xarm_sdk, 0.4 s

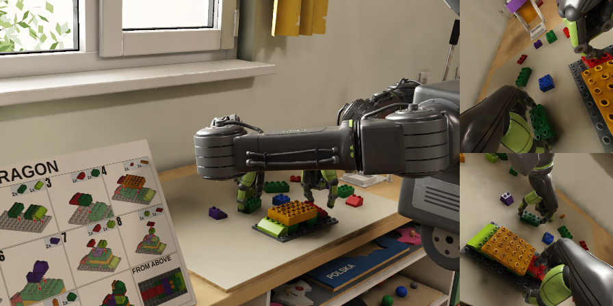R 362 1 71, -14 1 -99, 99 -5 -14, 26, tips 15 16 124, 15 72 123, 6 44 74, -10 41 66, -21 39 59. L 526 56 29, 1 0 -100, -26 97 0, 40, tips 16 -9 124, 15 -83 125, 6 -45 63, -10 -42 56, -22 -42 51. Base. Camera -399 1085 558, 67 -69 -28, -70 -71 6
right.set_servo_cartesian([361.9, 0.7, 70.5, -171.8, -0.4, 86.8])
right.set_gripper_position(233)
right.move_thumb(15.1, 16.3, 124.2)
right.move_index(15.0, 71.7, 123.5)
right.move_middle(6.5, 43.5, 74.2)
right.move_ring(-10.1, 40.5, 65.7)
right.move_little(-21.2, 39.5, 59.1)
left.set_servo_cartesian([525.9, 55.8, 28.7, -179.7, 0.5, -164.9])
left.set_gripper_position(351)
left.move_thumb(15.6, -9.0, 124.2)
left.move_index(15.1, -82.6, 125.4)
left.move_middle(6.4, -44.7, 63.0)
left.move_ring(-9.9, -42.0, 56.2)
left.move_little(-22.0, -41.5, 51.0)
base.move(0.0, 0.0, 0.0)

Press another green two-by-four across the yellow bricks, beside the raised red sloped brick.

right.set_servo_cartesian([357.2, 0.7, 74.5, -169.9, 0.4, 87.3])
right.set_gripper_position(273)
right.move_thumb(15.2, 15.5, 124.3)
right.move_index(15.0, 81.2, 126.0)
right.move_middle(6.5, 43.6, 73.5)
right.move_ring(-10.1, 40.5, 66.2)
right.move_little(-20.9, 39.5, 59.1)
left.set_servo_cartesian([527.1, 56.0, 27.6, -179.8, 0.4, -164.9])
left.set_gripper_position(218)
left.move_thumb(16.2, -21.4, 123.3)
left.move_index(15.9, -70.8, 124.3)
left.move_middle(6.4, -44.7, 62.9)
left.move_ring(-10.1, -41.4, 56.4)
left.move_little(-21.4, -40.7, 51.7)
